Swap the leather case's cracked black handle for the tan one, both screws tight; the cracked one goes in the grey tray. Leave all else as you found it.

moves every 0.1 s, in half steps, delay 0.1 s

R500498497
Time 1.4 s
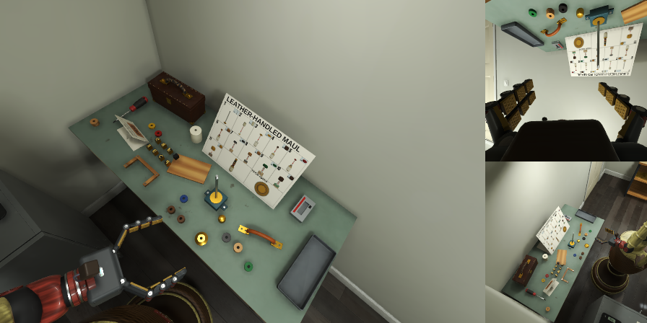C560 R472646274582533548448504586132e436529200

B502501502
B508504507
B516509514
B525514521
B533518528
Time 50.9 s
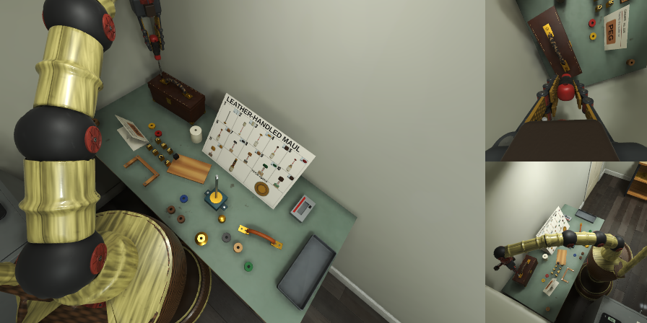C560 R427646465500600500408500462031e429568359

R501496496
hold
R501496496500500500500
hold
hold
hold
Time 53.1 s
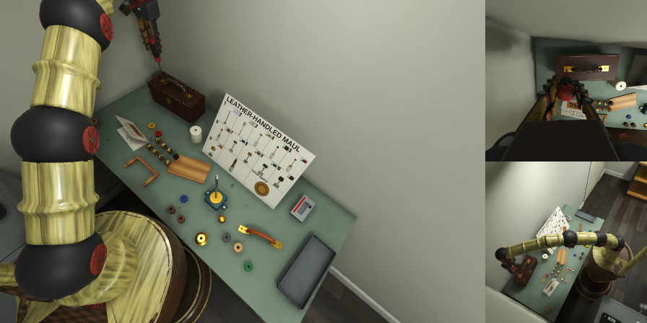C560 R426648465501600501594500466031e428568359

R503500491499378501500
R503500491500378500500
R503500491500380500500
R504500493500380500500
R504500493500378500500
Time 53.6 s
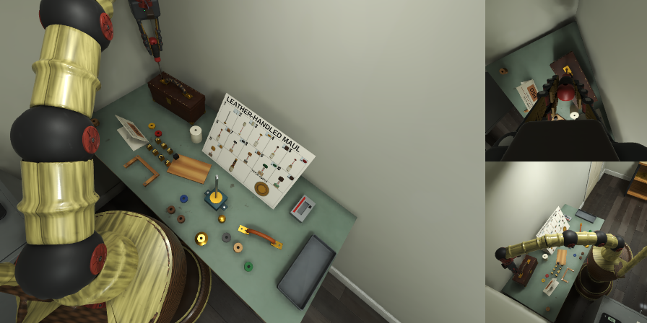C560 R426648465500600501575499566031e429568358

R506500494500386500500
R504500493500426500500
R503500494500470500500
R503500494
hold
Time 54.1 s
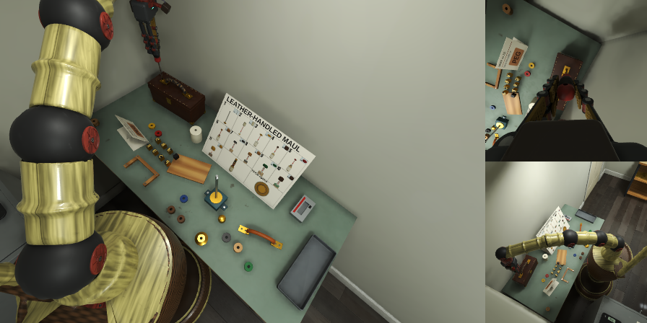C560 R427648464500600501520499598031e429567358

hold
R503498494
hold
R503494494
R501490496499504499500
R501480496499524499500
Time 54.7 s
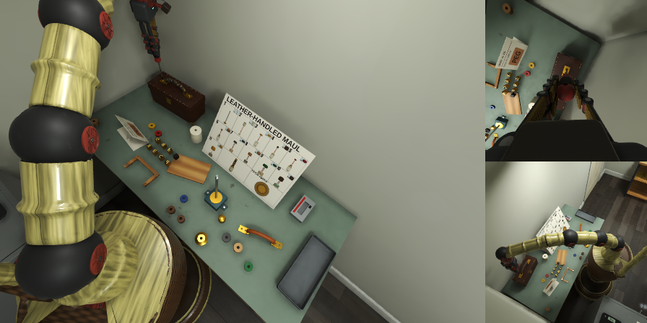C560 R427648464500600501521499598031e429567358

R500470494499548499500
R500458494500580500500
R500448494500604500500
R507446490500618500500
R518450484500620500500
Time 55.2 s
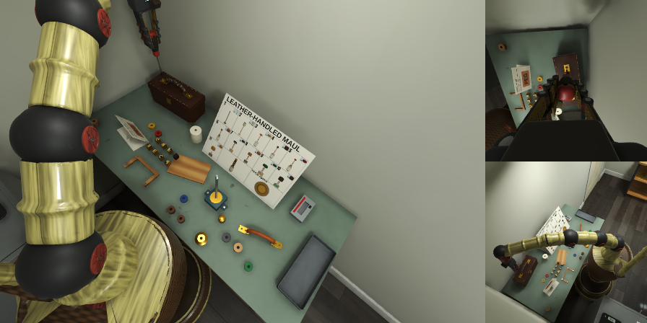C560 R427638464501600500580499560031e429565357

R532458476500622500500
R546466467501622501500
R559480460501620501500
R567486454501620501500
R573492451499620501500
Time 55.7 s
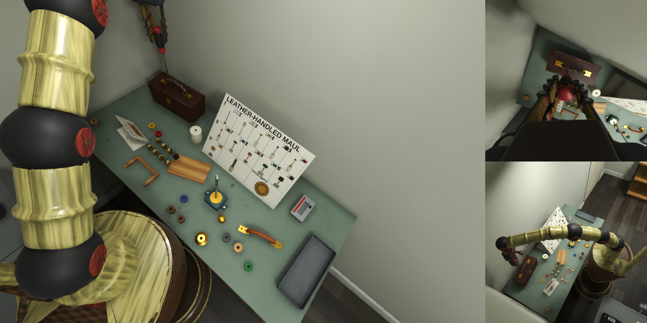C560 R439632456501600501592500460031e434554349

R576496451499620501500
R573500454500620500500
R566506456500622500500
R555514461500622500500
R545522468500620500500
